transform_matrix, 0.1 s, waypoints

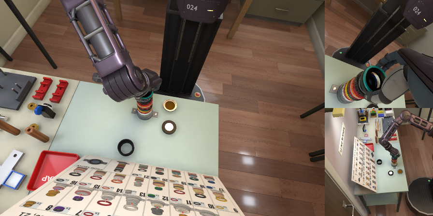R 427 -134 157, 0 0 -100, -95 31 0, 48, tips 12 10 104, 20 70 105, 5 70 105, -8 36 47, -18 35 42. Base. Camera 712 -69 621, -46 0 -89, -16 98 8
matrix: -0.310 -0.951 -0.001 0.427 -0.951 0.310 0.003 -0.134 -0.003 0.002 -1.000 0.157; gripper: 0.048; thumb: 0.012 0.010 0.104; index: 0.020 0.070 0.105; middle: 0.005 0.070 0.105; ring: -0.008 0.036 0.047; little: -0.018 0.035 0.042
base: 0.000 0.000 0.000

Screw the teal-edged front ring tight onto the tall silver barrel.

matrix: -0.310 -0.951 -0.001 0.428 -0.951 0.310 0.004 -0.134 -0.003 0.002 -1.000 0.146; gripper: 0.033; thumb: 0.014 0.029 0.101; index: 0.019 0.059 0.105; middle: 0.005 0.061 0.103; ring: -0.008 0.035 0.047
